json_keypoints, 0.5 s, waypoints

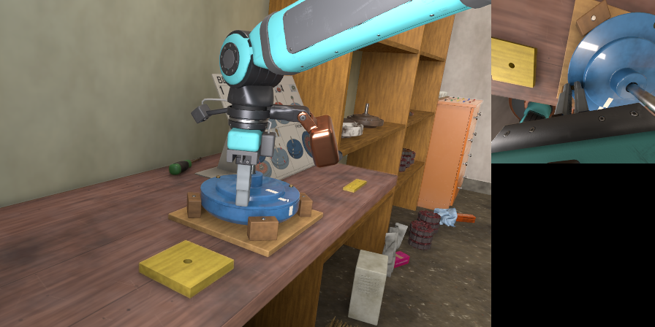R 513 -162 75, 0 -1 -100, 45 -89 1, 7. Camera 182 353 297, 52 -81 -26, -83 -55 7
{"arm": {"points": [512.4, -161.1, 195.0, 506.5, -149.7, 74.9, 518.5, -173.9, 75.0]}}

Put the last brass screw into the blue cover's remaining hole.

{"arm": {"points": [513.3, -161.0, 195.8, 509.0, -140.6, 75.8, 517.6, -181.7, 75.8]}}
